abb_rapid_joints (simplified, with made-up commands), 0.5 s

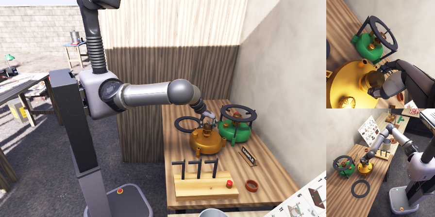R joints 124 58 36 113 55 59 -83, 510 -262 144, 0 0 -100, 87 -50 -1, 45, tips 12 11 105, 20 68 105, 5 68 105, -8 34 55. Torso joints 815. Base. Camera -122 -831 697, 46 75 -48, 85 -53 -1
MoveAbsJ [123.9,58.0,35.8,113.4,54.8,58.6,-82.8], v10, fine, tool0;
g_MoveTo 44.8;
Set_thumb [12.3,10.6,104.6];
Set_index [20.2,67.9,105.5];
Set_middle [4.8,68.1,105.4];
Set_ring [-8.2,33.9,55.1];
Set_torso [814.9];
Set_base [0.0,0.0,0.0];

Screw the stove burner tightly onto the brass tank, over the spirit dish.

MoveAbsJ [128.9,65.7,30.5,112.3,59.4,38.1,-118.3], v80, fine, tool0;
g_MoveTo 44.9;
Set_thumb [12.0,10.0,104.5];
Set_index [20.2,67.7,105.5];
Set_middle [4.8,68.6,105.4];
Set_ring [-8.2,33.8,54.8];
Set_base [0.1,0.1,0.0];
